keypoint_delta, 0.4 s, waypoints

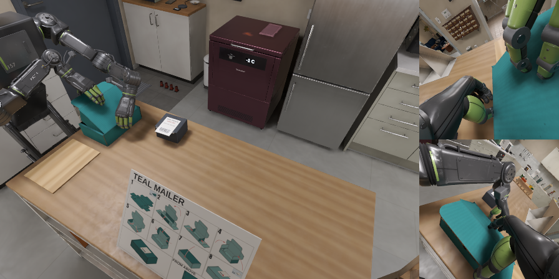R -538 687 930, -1 100 1, 98 1 -19, 96, tips 15 -12 122, 22 96 127, 4 106 125, -12 107 121, -28 104 102. L -397 785 871, -14 99 3, 16 -1 99, 14, tips 13 -33 124, 21 -62 125, 4 -62 125, -13 -63 122, -28 -65 109. Base. Camera 1702, 2 71 70, 100 -3 0

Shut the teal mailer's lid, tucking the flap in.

R493537508553517490534477492t499504500i499497500m500500500r500500500l500500500 L500501500500499505498499496t504502500i500500500m500500500r500500500l500500500 B500500500
